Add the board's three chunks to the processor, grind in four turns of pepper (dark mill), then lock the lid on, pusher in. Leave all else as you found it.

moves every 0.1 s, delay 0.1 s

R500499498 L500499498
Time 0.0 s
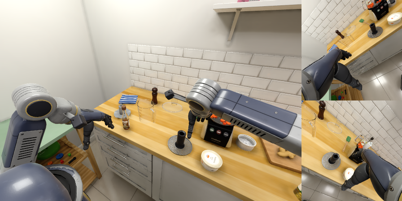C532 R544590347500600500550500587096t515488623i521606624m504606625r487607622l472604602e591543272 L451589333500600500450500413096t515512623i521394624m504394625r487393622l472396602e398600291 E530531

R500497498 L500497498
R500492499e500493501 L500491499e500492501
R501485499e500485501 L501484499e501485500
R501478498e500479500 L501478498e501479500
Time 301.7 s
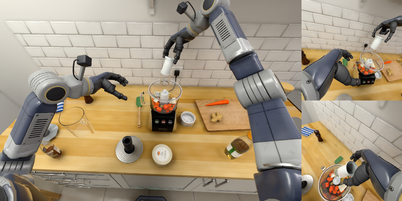C546 R528571384471592473461515591071t515504625i524590626m506590625r490540566l478539560e578557311 L478583342574567510514500401075t515498625i524408625m506408626r490460566l479461560e399604275 E502546

hold
hold
hold
hold
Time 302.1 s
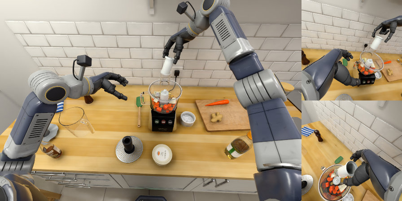C546 R528571384471592473461515591071t515504625i524590626m506590625r490540566l478539560e578557311 L478583342574567510514500401075t515498625i524408625m506408626r490460566l479461560e399604275 E502546

hold
hold
hold
hold
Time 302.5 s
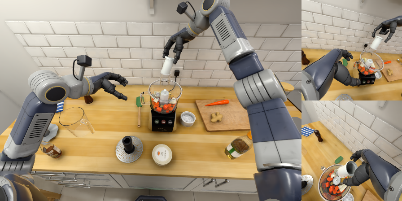C546 R528571384471592473461515591071t515504625i524590626m506590625r490540566l478539560e578557311 L478583342574567510514500401075t515498625i524408625m506408626r490460566l479461560e399604275 E502546

hold
hold
hold
hold
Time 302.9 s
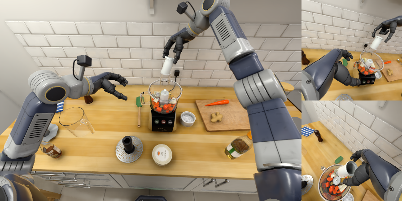C546 R528571384471592473461515591071t515504625i524590626m506590625r490540566l478539560e578557311 L478583342574567510514500401075t515498625i524408625m506408626r490460566l479461560e399604275 E502546

hold
hold
hold
hold
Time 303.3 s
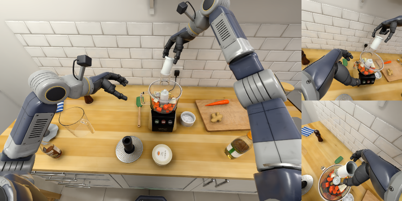C546 R528571384471592473461515591071t515504625i524590626m506590625r490540566l478539560e578557311 L478583342574567510514500401075t515498625i524408625m506408626r490460566l479461560e399604275 E502546

hold
hold
hold
hold
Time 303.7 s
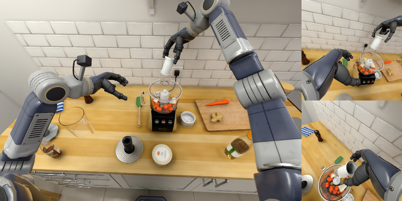C546 R528571384471592473461515591071t515504625i524590626m506590625r490540566l478539560e578557311 L478583342574567510514500401075t515498625i524408625m506408626r490460566l479461560e399604275 E502546

hold
hold
R501499501499500501500t500501500i500499500m500498500
R501499502t500502500i500500499r500500499
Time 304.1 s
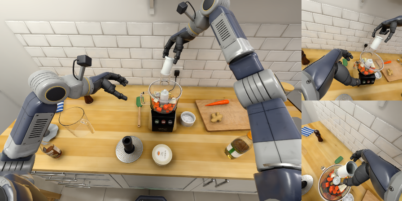C546 R528571385471592472461515591071t515504625i524590626m506590625r490540566l478539560e578557311 L478583342574567510514500401075t515498625i524408625m506408626r490460566l479461560e399604275 E502546

R501499501t500507500i500497500m500496500r500500498l501500498
Rt500506500i500494500m500493500r500499500l501500500
R501499498500500500500t500511500i500487500m500488500r500500501
Rt500510500i500488500m500489500r500500501l500500501
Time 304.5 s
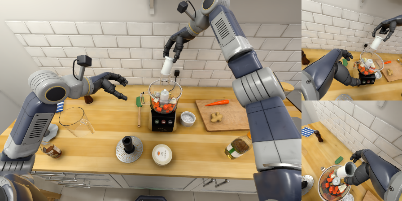C546 R528570386470591472461516591059t515510625i524585625m506584626r490540566l479539559e576556311 L478583342574567510514500401075t515498625i524408625m506408626r490460566l479461560e399604275 E502546

Rt500503500i500495500m500495500
Rt500499499m500499499
Rt500506499i500498500m500496499r500500499l500500499
Rt501512498i499495499m500494498r500500497l500500497
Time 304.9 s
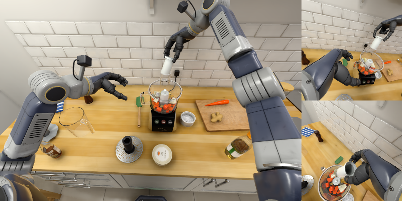C546 R528570385470591472461516591052t515512624i524578626m506579625r490540566l479539560e576556311 L478583342574567510514500401075t515498625i524408625m506408626r490460566l479461560e399604275 E502546

Rt501515498i499494499m500493498l501500497
Rr500500497
Rt500515498i500493499m500491498r500500497l501501498
Rr500500497l500500498
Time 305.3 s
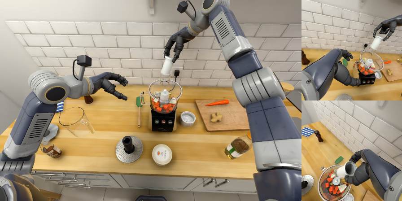C546 R528570385470591471461516591049t516514624i523577625m506579625r490540563l479539557e576556311 L478583342574567510514500401075t515498625i524408625m506408626r490460566l479461560e399604275 E502546

Rr500500497l500500498
Rr500500497l500500498
hold
Rr500501498l500501498
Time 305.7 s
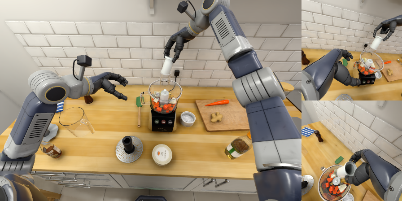C546 R528570385470591471461516591049t515514624i524577625m506578625r490540559l479540554e576556311 L478583342574567510514500401075t515498625i524408625m506408626r490460566l479461560e399604275 E502546

hold
hold
Rr499501499l500501499
hold
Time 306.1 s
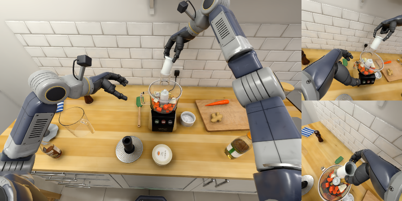C546 R528570385470591471461516591049t515514624i524577625m506578625r490541558l479541552e576556311 L478583342574567510514500401075t515498625i524408625m506408626r490460566l479461560e399604275 E502546

hold
Ri499493499r500501499
hold
hold
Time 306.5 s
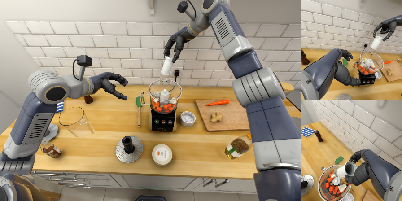C546 R528570385470591471461516591049t515514624i524577625m506578625r490542557l478542551e576556311 L478583342574567510514500401075t515498625i524408625m506408626r490460566l479461560e399604275 E502546

hold
hold
hold
hold
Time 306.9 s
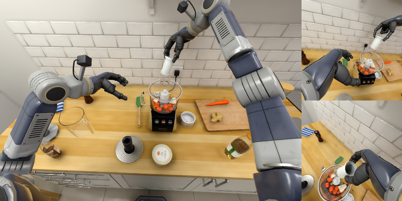C546 R528570385470591471461516591049t515514624i524577625m506578625r490542556l478542551e576556311 L478583342574567510514500401075t515498625i524408625m506408626r490460566l479461560e399604275 E502546

hold
hold
hold
hold
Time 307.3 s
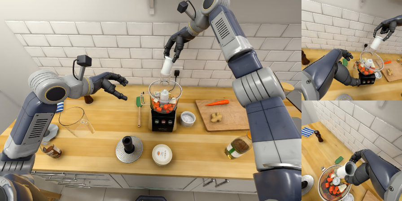C546 R528570385470591471461516591049t515514624i524577625m506578625r490542556l478542551e576556311 L478583342574567510514500401075t515498625i524408625m506408626r490460566l479461560e399604275 E502546

hold
hold
hold
hold
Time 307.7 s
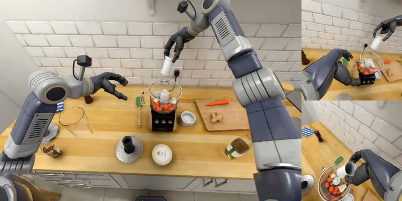C546 R528570385470591471461516591049t515514624i524577625m506578625r490542556l478542551e576556311 L478583342574567510514500401075t515498625i524408625m506408626r490460566l479461560e399604275 E502546

hold
hold
hold
hold
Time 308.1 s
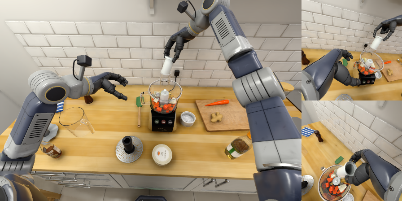C546 R528570385470591471461516591049t515514624i524577625m506578625r490542556l478542551e576556311 L478583342574567510514500401075t515498625i524408625m506408626r490460566l479461560e399604275 E502546

hold
hold
hold
hold
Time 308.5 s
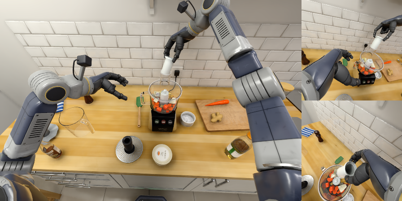C546 R528570385470591471461516591049t515514624i524577625m506578625r490542556l478542551e576556311 L478583342574567510514500401075t515498625i524408625m506408626r490460566l479461560e399604275 E502546

hold
hold
hold
hold
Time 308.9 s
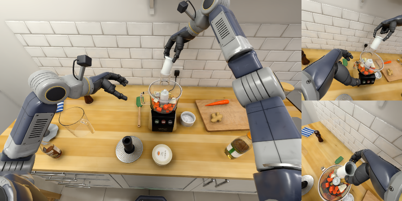C546 R528570385470591471461516591049t515514624i524577625m506578625r490542556l478542551e576556311 L478583342574567510514500401075t515498625i524408625m506408626r490460566l479461560e399604275 E502546

hold
hold
hold
hold
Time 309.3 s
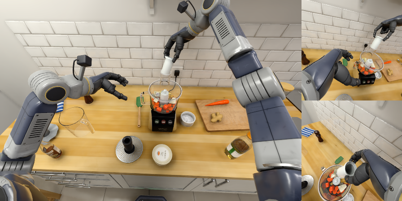C546 R528570385470591471461516591049t515514624i524577625m506578625r490542556l478542551e576556311 L478583342574567510514500401075t515498625i524408625m506408626r490460566l479461560e399604275 E502546

hold
hold
hold
hold
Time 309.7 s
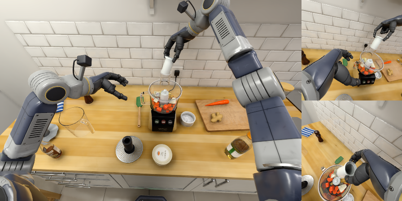C546 R528570385470591471461516591049t515514624i524577625m506578625r490542556l478542551e576556311 L478583342574567510514500401075t515498625i524408625m506408626r490460566l479461560e399604275 E502546

hold
hold
hold
hold
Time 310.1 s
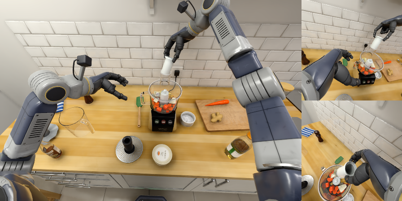C546 R528570385470591471461516591049t515514624i524577625m506578625r490542556l478542551e576556311 L478583342574567510514500401075t515498625i524408625m506408626r490460566l479461560e399604275 E502546

hold
hold
hold
hold
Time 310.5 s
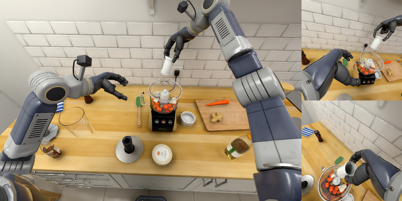C546 R528570385470591471461516591049t515514624i524577625m506578625r490542556l478542551e576556311 L478583342574567510514500401075t515498625i524408625m506408626r490460566l479461560e399604275 E502546

hold
Rt502515498m500492499r500501499
hold
hold
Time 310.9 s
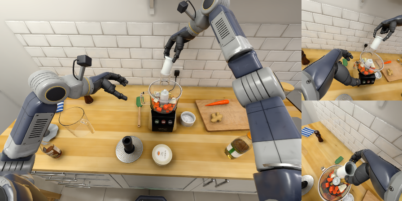C546 R528570385470591471461516591049t516514624i524577625m506578625r490543556l478542551e576556311 L478583342574567510514500401075t515498625i524408625m506408626r490460566l479461560e399604275 E502546

hold
hold
hold
hold
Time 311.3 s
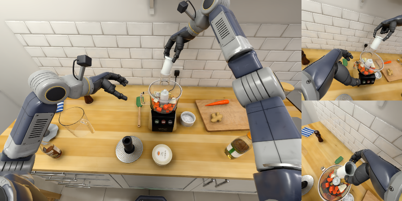C546 R528570385470591472461516591049t516514624i524577625m506578625r490543556l478542551e576556311 L478583342574567510514500401075t515498625i524408625m506408626r490460566l479461560e399604275 E502546

Rt500515498
hold
hold
hold
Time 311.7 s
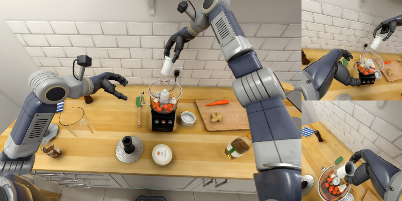C546 R528570385470591472461516591049t516514624i524577625m506578625r490543556l478542551e576556311 L478583342574567510514500401075t515498625i524408625m506408626r490460566l479461560e399604275 E502546

hold
hold
hold
hold
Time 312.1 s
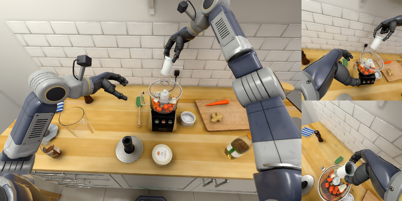C546 R528570385470591472461516591049t516514624i524577625m506578625r490543556l478542551e576556311 L478583342574567510514500401075t515498625i524408625m506408626r490460566l479461560e399604275 E502546

R501498499
R502496499
R501495499501500499500
R501494499502500498500
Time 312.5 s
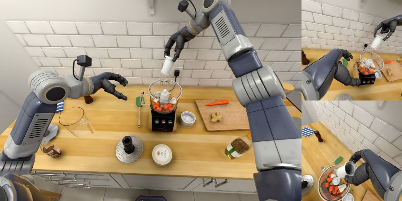C546 R528569386470591472461516591049t516514624i524577625m506578626r490543556l478542551e576555311 L478583342574567510514500401075t515498625i524408625m506408626r490460566l479461560e399604275 E502546

R500494497503500497500
R498495496504500496500t499515498
R497497495505500495500
R497498494506500494500
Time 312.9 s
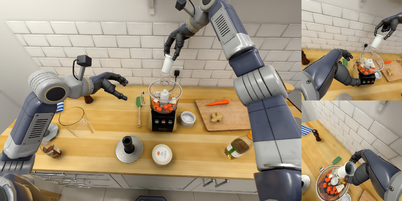C546 R528567385475594476462513592049t515514624i524577625m506578626r490543556l478542551e576554311 L478583342574567510514500401075t515498625i524408625m506408626r490460566l479461560e399604275 E502546

R497498494506500494500
R497498495505500495500
R497499495505500496500e504500499
R497500495504500496500e504500498
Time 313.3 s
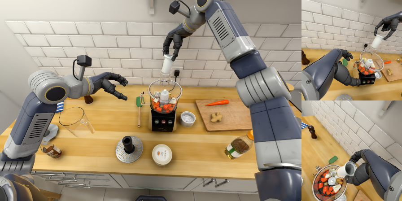C546 R526567384483597484463509592049t515514624i524577625m506578626r490543556l478542551e579555311 L478583342574567510514500401075t515498625i524408625m506408626r490460566l479461560e399604275 E502546

R498500495504500496500e503500499
R498499496503500497500e502498499
R498499496503500497500e501501499
R498499496503500497500e500500500
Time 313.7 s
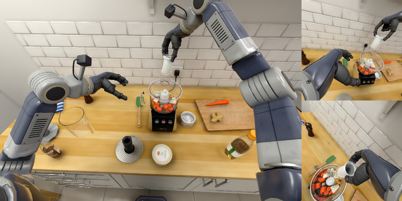C546 R518561386489599490463506593049t515514624i524577625m506578626r490543556l478542551e573548312 L470576345574567510514500401075t515498625i524408625m506408626r490460566l479461560e391597278 E502546

R498500495504500496500
R498500495504500496500t502515499m500491498
R497500495503500497500
R498500496503500497500
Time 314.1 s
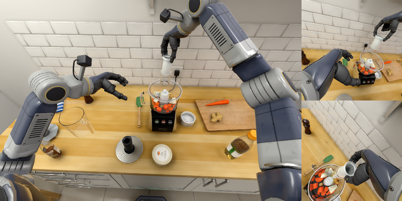C546 R524568382494600495464503593049t515514624i524576625m506578626r490543556l478542551e582555310 L478583343574567510514500401075t515498625i524408625m506408626r490460566l479461560e399604275 E502546

R499500497
hold
hold
hold
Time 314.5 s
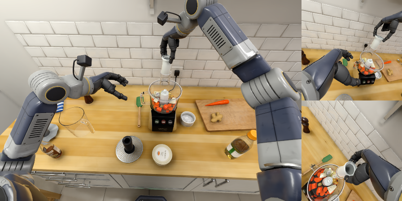C546 R524568381497600497464501593049t516514625i524577625m506578626r490543556l478542551e582555309 L478583343574567510514500401075t515498625i524408625m506408626r490460566l479461560e399604275 E502546

hold
hold
hold
hold
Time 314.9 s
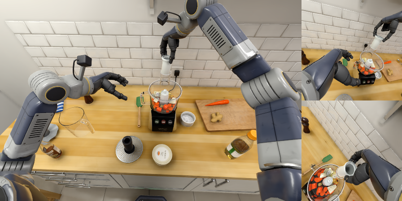C546 R524568381497600497464501593049t516514625i524577625m506578626r490543556l478542551e582555309 L478583343574567510514500401075t515498625i524408625m506408626r490460566l479461560e399604275 E502546

hold
hold
Rt500515498
hold
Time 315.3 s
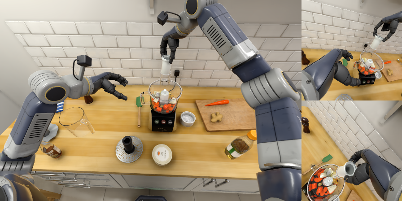C546 R524568381497600497464501593049t516514625i524577625m506578626r490543556l478542551e582555309 L478583343574567510514500401075t515498625i524408625m506408626r490460566l479461560e399604275 E502546

hold
hold
hold
hold
